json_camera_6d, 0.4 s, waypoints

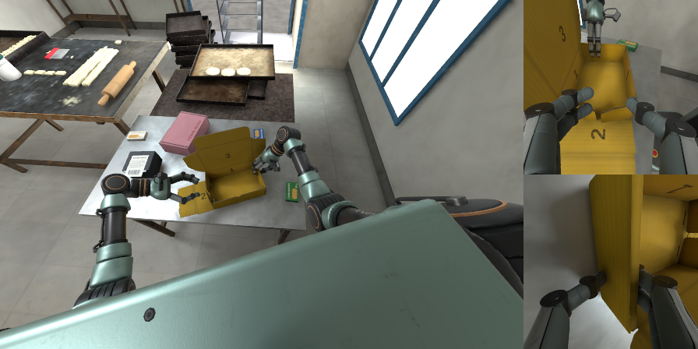R -15 -12 819, -50 57 65, -81 -5 -58, 7, tips 0 -13 144, 12 12 146, -12 12 146. L -257 52 674, 83 5 55, 28 83 -49, 42, tips 0 28 145, 12 -29 146, -12 -31 146. Base. Camera 736, 0 -51 -86
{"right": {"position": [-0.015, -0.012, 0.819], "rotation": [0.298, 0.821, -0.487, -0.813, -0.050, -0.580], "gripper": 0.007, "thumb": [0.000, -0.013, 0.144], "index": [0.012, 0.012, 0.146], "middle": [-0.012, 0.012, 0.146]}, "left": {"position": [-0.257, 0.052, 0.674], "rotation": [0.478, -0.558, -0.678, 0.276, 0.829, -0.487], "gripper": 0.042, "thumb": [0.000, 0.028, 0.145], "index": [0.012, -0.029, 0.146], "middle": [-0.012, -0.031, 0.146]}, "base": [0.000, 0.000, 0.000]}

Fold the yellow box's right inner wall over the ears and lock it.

{"right": {"position": [0.036, -0.027, 0.828], "rotation": [0.285, 0.825, -0.488, -0.812, -0.063, -0.580], "gripper": 0.000, "thumb": [0.000, -0.003, 0.140], "index": [0.012, 0.004, 0.143], "middle": [-0.012, 0.004, 0.143]}, "left": {"position": [-0.256, 0.052, 0.674], "rotation": [0.478, -0.557, -0.679, 0.276, 0.829, -0.486], "gripper": 0.045, "thumb": [0.000, 0.031, 0.145], "index": [0.012, -0.030, 0.147], "middle": [-0.012, -0.030, 0.147]}, "base": [0.000, 0.000, 0.000]}
